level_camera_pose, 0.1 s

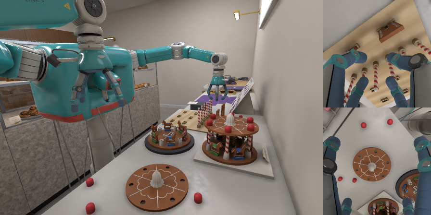R -168 88 412, 0 100 0, 46 0 89, 126, tips 0 -73 123, 72 0 123, 0 72 123, -72 0 123. L 309 207 898, -1 100 0, -35 0 -94, 44, tips 0 28 123, 29 0 123, 0 -29 123, -29 0 123. Base. Camera 1224, -1 27 96, 100 5 0
R458522353500600500546500589126t500500500i500500500m500500500r500500500 L577552475499600500465500406044t500500500i500500500m500500500r500500500 B500500500

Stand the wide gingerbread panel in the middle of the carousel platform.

L584551481499600500495500400043m500501500
